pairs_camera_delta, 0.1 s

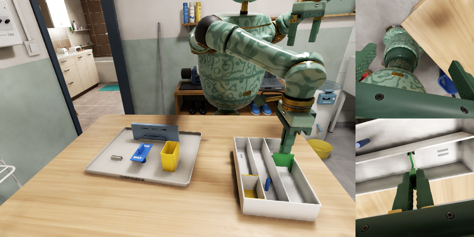R 303 79 534, 6 89 46, 16 -46 87, 7. L 450 -283 689, 7 89 45, -89 26 -37, 110. Base. Camera 424, -7 -89 -45

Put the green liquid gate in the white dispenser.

R: position x=+0 y=+5 z=+2 grip=-7 | L: position x=+0 y=+0 z=+0 | base forward=+0 left=+0 turn_left=+0.0
